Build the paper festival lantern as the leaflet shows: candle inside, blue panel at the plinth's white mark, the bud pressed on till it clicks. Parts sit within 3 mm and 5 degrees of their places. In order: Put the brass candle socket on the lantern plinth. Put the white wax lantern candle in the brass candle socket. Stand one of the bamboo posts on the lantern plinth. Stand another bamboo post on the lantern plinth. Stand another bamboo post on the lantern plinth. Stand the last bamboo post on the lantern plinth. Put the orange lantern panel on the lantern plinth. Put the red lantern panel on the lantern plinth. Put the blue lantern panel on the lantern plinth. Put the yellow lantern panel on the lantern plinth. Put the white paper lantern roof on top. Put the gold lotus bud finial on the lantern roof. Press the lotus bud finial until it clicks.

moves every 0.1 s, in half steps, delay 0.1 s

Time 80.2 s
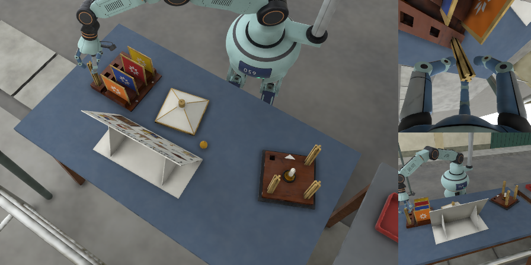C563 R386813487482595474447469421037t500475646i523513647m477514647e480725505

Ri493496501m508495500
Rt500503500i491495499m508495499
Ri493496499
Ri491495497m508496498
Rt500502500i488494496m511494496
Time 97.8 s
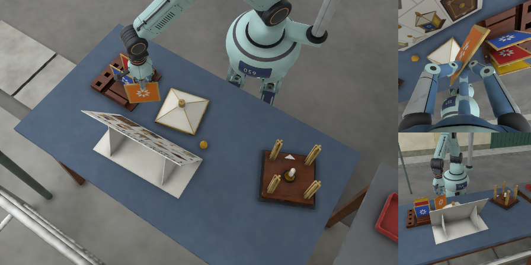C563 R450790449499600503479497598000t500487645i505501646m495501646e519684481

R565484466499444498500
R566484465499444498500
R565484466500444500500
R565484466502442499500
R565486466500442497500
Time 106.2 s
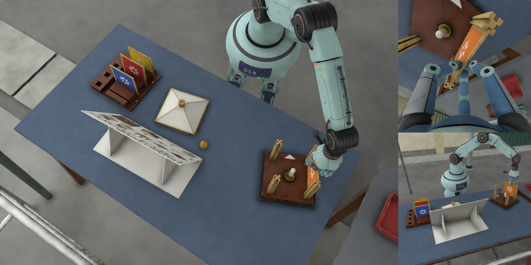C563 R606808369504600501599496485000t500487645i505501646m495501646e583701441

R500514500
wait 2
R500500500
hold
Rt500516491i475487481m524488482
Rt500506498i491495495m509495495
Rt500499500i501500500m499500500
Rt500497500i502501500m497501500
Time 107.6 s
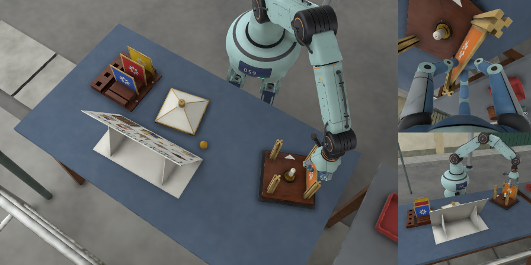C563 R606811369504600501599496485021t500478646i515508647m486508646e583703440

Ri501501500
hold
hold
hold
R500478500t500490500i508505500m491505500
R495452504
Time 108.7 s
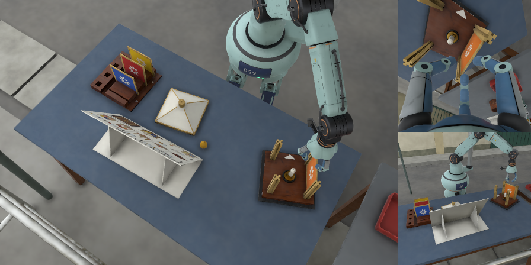C563 R597795376504600500598496479039t500472647i524513647m476514647e577690450

R395486577490534500500
R396494578486536501500
R396496578481538502500
R393500578480538503500
R393504578480538503500
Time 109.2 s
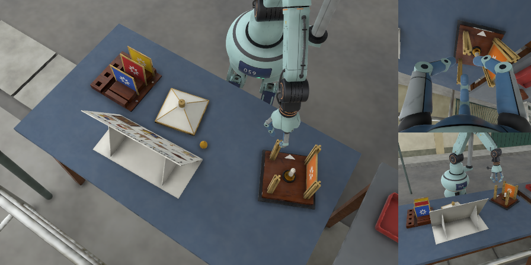C563 R565791398502599484585490448039t500472647i524514647m476514647e563671476

R396504578481540504500
R395504577484540505500
R395504577486538505500
R394504575489538506500
R395504574494538505500
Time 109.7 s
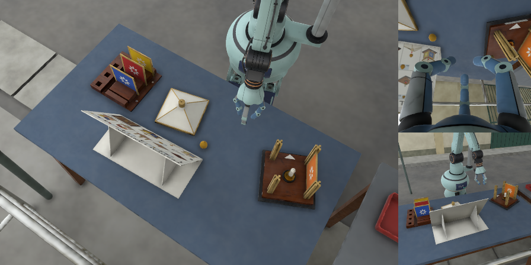C563 R539792416492595470564481425039t500472647i524514647m476514647e560666490

R394504575497540502500
R393504574501540502500
R393504574504538499500
R389504576508538497500
R388504574509538496500
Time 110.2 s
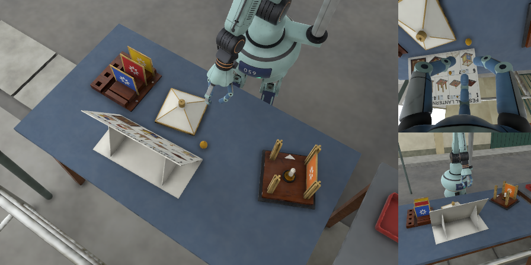C563 R510793437480594472533479408039t500472647i524514647m476514647e557665496

R388504574511540492500
R391504572512540489500
R390504573512538486500
R388504574512538483500
R388504574512540483500
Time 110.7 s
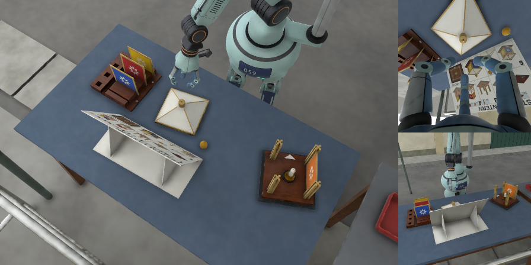C563 R481794457483598487496486401039t500472647i524514647m476514647e544668493

R390504573511540484500
R390504573508538484500
R389506576506538485500
R391510575504534489500
R394512572504528495500
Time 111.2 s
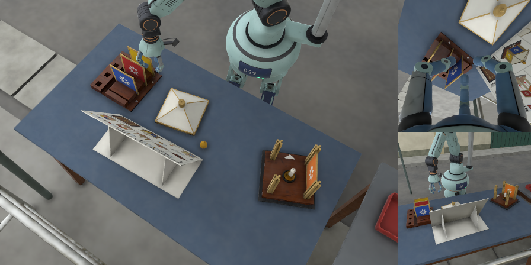C563 R448795480498600499457498410039t500472647i524514647m476514647e516681495

R400518570503520498500
R411522562501512502500
R433530548501508502500
R457536530
R480534513
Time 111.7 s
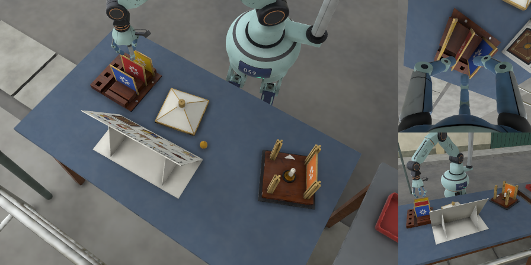C563 R426800495500600500444500417039t500472647i524514647m476514647e501692500

R494524502
R499512498
hold
hold
hold
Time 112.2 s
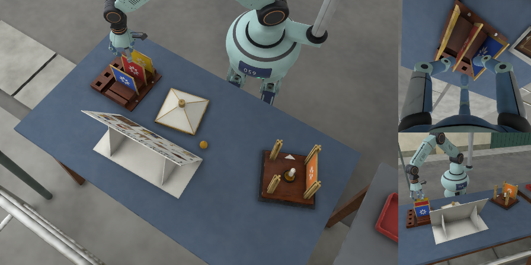C563 R424806497500600500444500417039t500472647i524514647m476514647e497696500

hold
R504510502497500502500t500505500i496498500m504498500
R508522504
R506532505497500502500t500505500i496498500m504498500
R504538502497500502500t500505500i495497500m504497500
R503534500t500501500i499499500m501499500
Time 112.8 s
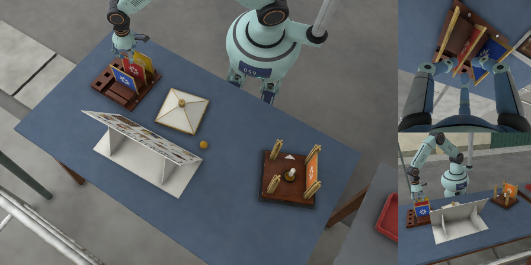C563 R425812497498600498444497417028t500479647i519511647m480511647e496697501

R500526500t500507497i491495496m509495496
R500518500t500501500i499499500m501500500
R500512500t500507497i491495496m508495496
Rt500512495i485492492m514492492
Rt500498501i502501501m498501501
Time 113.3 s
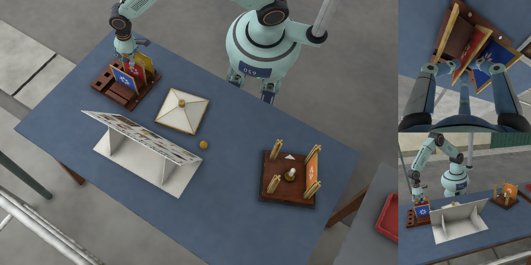C563 R425817497498600498444497417006t500488643i509505642m490505642e495699501

Ri508505505m493504505
Rt500492504i512506506m490505506
Rt500497501i505502502m496502502
Rt500505500i496497500m504498500
hold
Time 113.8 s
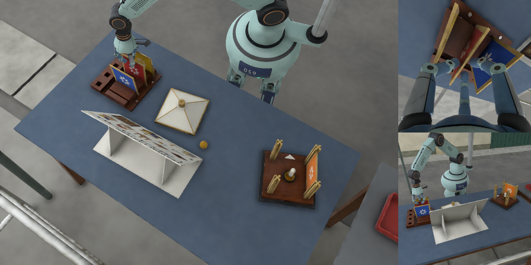C563 R425817497498600498444497417021t500482647i516509647m484509647e495699501

Rt500505500i494497500m505497500
Rt500505500i495497500m505497500
Rt500505500i495497500m505497500
Rt500505500i494497500m505497500
Rt500500499i494496499m501499499
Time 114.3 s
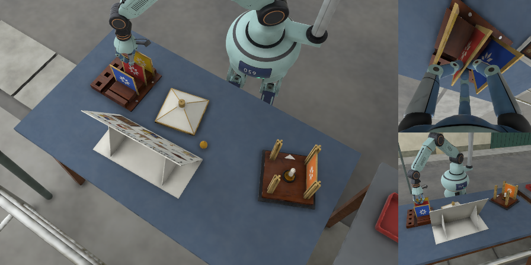C563 R425817497498600498444497417006t500489647i509506648m491506648e495699501

Rt500506497i493495495m507495496
Rt500516491i483489487m518489487
Rt500525485i475484478m527484478
Rt500526483i473482475m527483476
Rm527483476
Ri474482476
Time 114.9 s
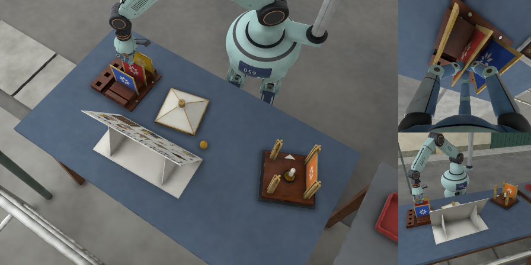C563 R425817497498600498444497417000t500491646i505505646m495505645e495699501

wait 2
R500478500
R502452499
R505434496
R513428490
R536426468i475481476
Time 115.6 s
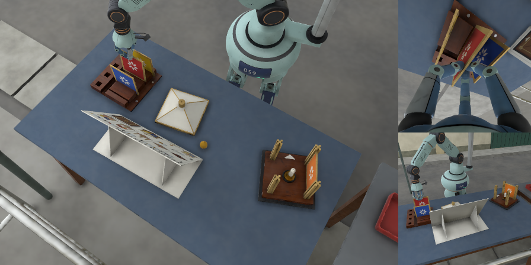C563 R426804496497600497444496417000t500491646i505505646m495505645e501692501

R562428443500498500500
R580438427500494500500
R588452421500492497500
R590464417500492497500
R592472416500492497500
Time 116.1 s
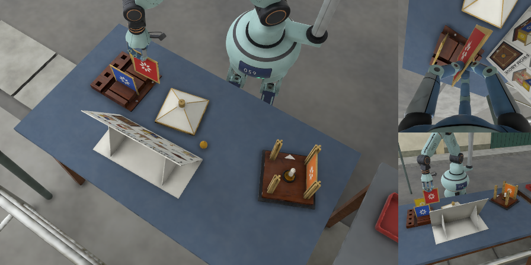C563 R447788477497600498448497414000t500491646i505504646m495505645e521678494

R593476414500492497500
R595478413500492497500
R595480413500492497500t499524484i476480477
R593482414499490498500
R592482413499490498500
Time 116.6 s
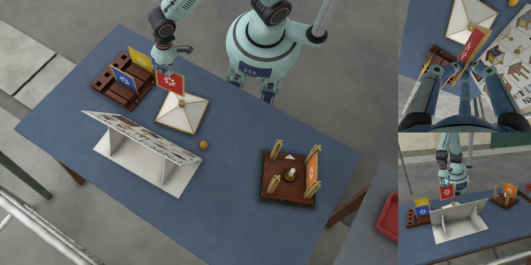C563 R470783457498600499454498411000t500491646i505504646m495505645e535672490

R594482412500492497500
R595482413500492497500
R593482414499492496500
R595482413499490496500
R592482413499490498500
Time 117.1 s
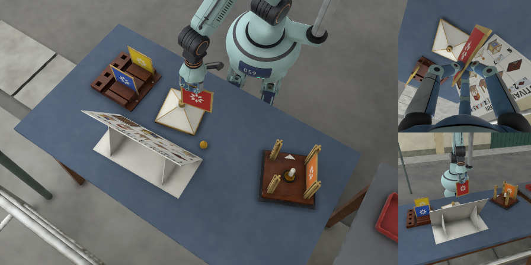C563 R499777431499600500463499407000t500491646i505504646m495505645e549669487

R594482412499492498500
R594482412499492498500
R595482410500492497500
R594482412500492497500
R592484413499490496500t499525483i477479477
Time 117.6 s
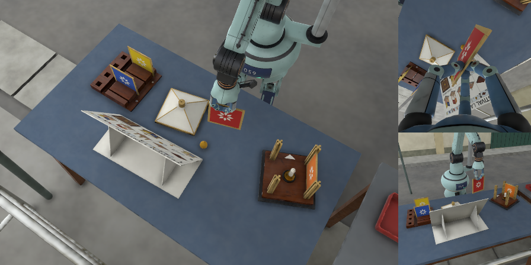C563 R522772410499600500469500405000t500491646i505504646m495505645e554670482

R594482412498490497500
R595482410499492498500t499525483
R595484410500492497500t499525483
R595484410500490497500t499525483
R595486413499492498500t499525483
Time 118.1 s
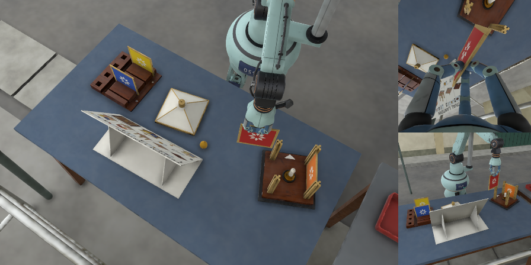C563 R551767384500600501479501402000t500491646i506504646m495505645e560677466

R593488414499492498500t499525483
R593492414t499525483
R589498418499496498500t499525483
R577504427499496498500t499525483i477479477
R562512443t499525483
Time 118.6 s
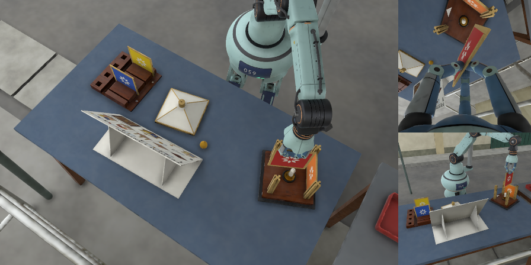C563 R573765364501600501483501401000t500491646i506504646m495505645e567688452

R543522460t499525483
R522524479t499525483
R507522492t498525483
R500512500t498525483
Rt498525483i477478477
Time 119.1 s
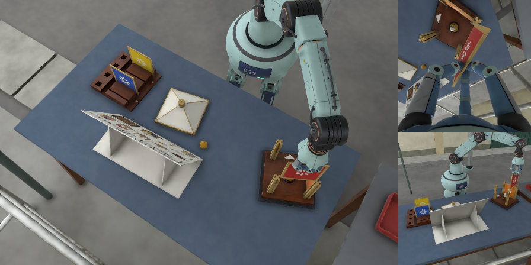C563 R581771357501600501484501401000t500491646i506504646m495505645e572698443

Rt498525483
Rt498525483
Rt498525483i478478478
Rt498525483
Rt498525483
Rt498525483
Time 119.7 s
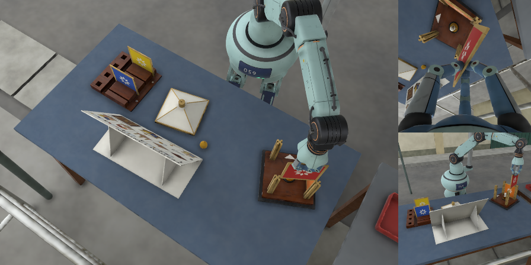C563 R581770357501600501484501401000t500490646i506504646m495505645e572697443

Rt498525483
R504504499501504504500t498525483
R509506498502508506500t498525483
R509504498502508506500t498525483m526483476
R507502500501506504500t498525483i478479479
R503504500t498525483
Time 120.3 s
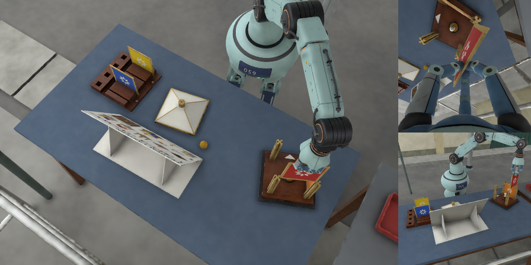C563 R582771357498600502480501402000t500490646i506503646m496504645e573699442

R500506500t498525483
Rt498525483
Rt498525483
Rt498525483i479479479
Rt498525483
Rt498525483
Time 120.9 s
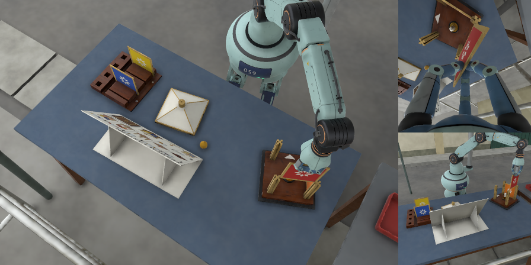C563 R583772357497600502478501402000t500490646i506503646m496505645e574699442

Rt498525483
Rt498525483
Rt498525483i479479480
Rt498525483
R500500500500502500500t498525483m526482475
Rt498525483
Rt498525483
R500498500500502500500t498525483
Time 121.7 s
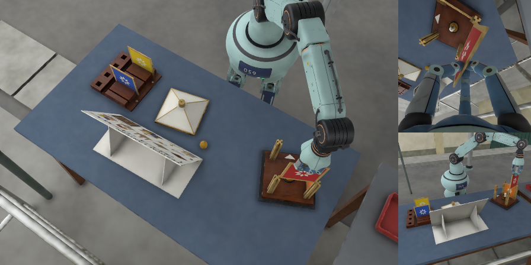C563 R583772357497600502477501403000t500490646i506503646m496504645e574699442

Rt498525483
R498498501499502498500t498525483
Rt498525483i480479481
R500498500500502500500t498525483
R502502499t498525483
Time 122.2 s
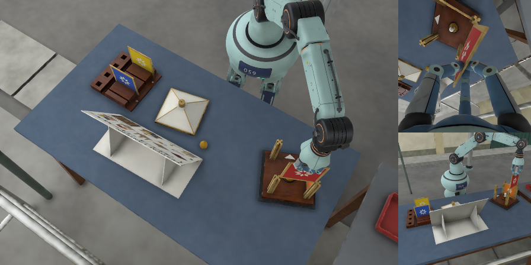C563 R583772357498600502476501403000t500490646i506503646m496504645e574698442

R500504500t498525483i480480481m526481475
R500504500t498525483
Rt498525483
Rt498526483
Rt498526483
Rt498526483
Rt498525483
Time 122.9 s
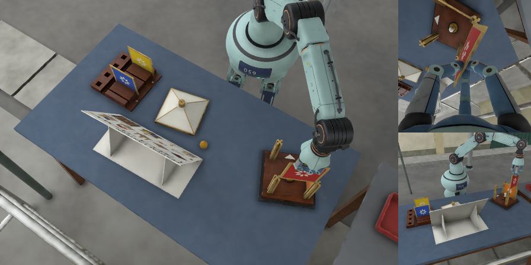C563 R583772357497600502475501403000t500490646i506503646m496504645e574699442

Rt498525483i480480482m526481474
Rt498526483
Rt498526483i480481482
R500496500t498526483
R498494501t498525483
Rt498525483m525480474
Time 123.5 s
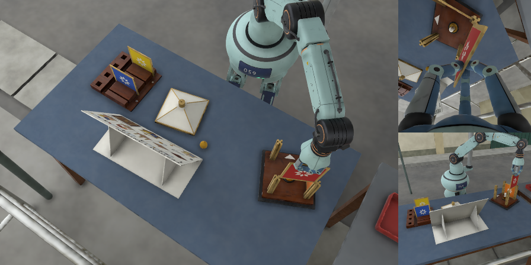C563 R583772357497600502475501403000t500490646i507503646m496504645e574699442

R500500500499502498500t498525483
R500500500t498526483
R498498501499502498500t498526483
R500500500t498525483
R500504500t498525483i481481483
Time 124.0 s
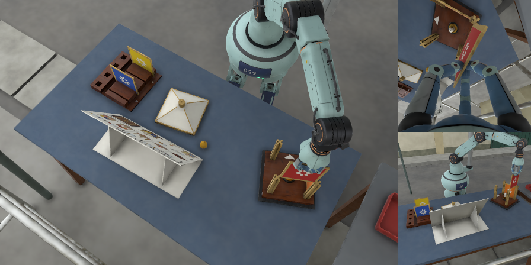C563 R582772357498600501474500403000t500490646i507503646m496504645e573698443

Rt498526483
R500502500t498526483m525480473
Rt498525483
Rt498525483
Rt498526483m525479473
Rt498526483i481482483
Rt498526483
Rt498526483
Rt498526483
R503500500500502500500t498526483
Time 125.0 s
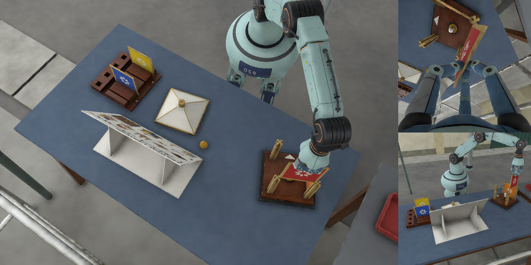C563 R582772357499600501474500403000t500490646i507503646m496504644e573698442

R503502500t498526483i481482484
R503504500500502500500t498526483
R500506500t499526483
R502508499t499526483
R502508499t499526483
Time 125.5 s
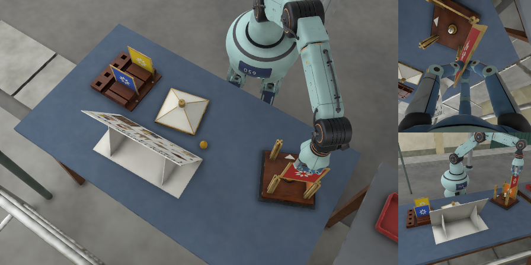C563 R583774357499600501473501404000t500490646i507503646m496504644e573698442

R503508500t499526483m525478473
R501510502t499526483
R500508500t499526483i481483484
Rt499526483
Rt499526483
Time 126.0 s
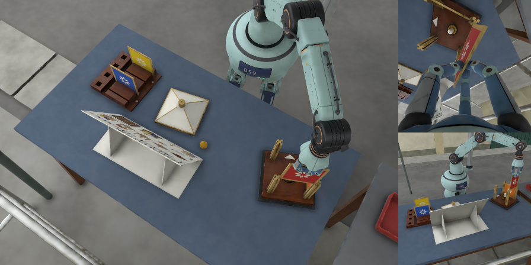C563 R583776357499600501473500404000t500490646i507503646m496504645e574698442

Rt499526483m524478473
Rt499526483
R497510500500500497500t499526483i482483485
R493524500501498494500t499526483
R490542500501498494500t499526483
R492556499500498493500t499526483
R494566499
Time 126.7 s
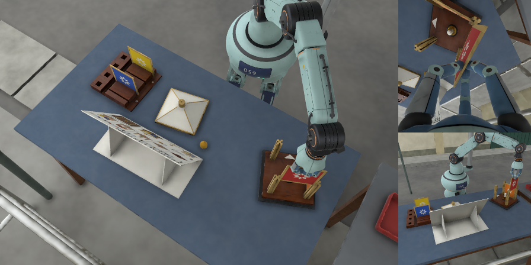C563 R582782357502600501474502404000t500490646i507503646m496504644e572700441

R497568500
R500566500
R500568500
R500564500
R500558500t499526482m524477472
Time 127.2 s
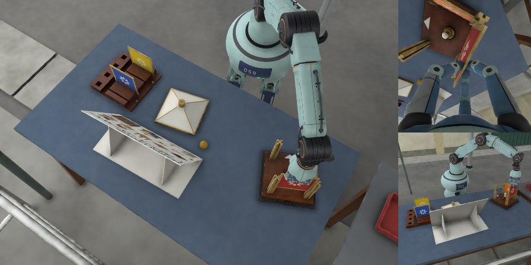C563 R581801357504600501474502403000t500490646i507503646m496504644e572706437

R500546500t499526482i482484485
R500536500t499526482
R500524500t499526482
R500516500t499526483
R500508500
